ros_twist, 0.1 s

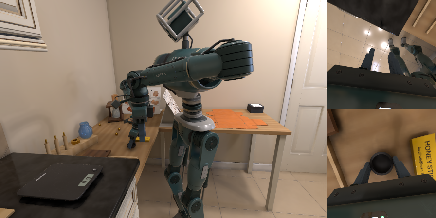R 339 -155 25, 30 -18 -94, -52 -85 -1, 58. L 371 272 271, -1 0 -100, -35 -94 0, 37. Base. Camera 515 830 536, -37 -89 -28, -92 39 -3

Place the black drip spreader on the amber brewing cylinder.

right_twist: {linear: {x: 0.003, y: -0.082, z: 0.188}, angular: {x: 0.00, y: 0.00, z: -0.08}}
right_gripper: {position: 0.052}
left_twist: {linear: {x: 0.000, y: 0.000, z: 0.000}, angular: {x: 0.00, y: 0.00, z: 0.00}}
left_gripper: {position: 0.037}
cmd_vel: {linear: {x: 0.000, y: 0.000}, angular: {z: 0.00}}
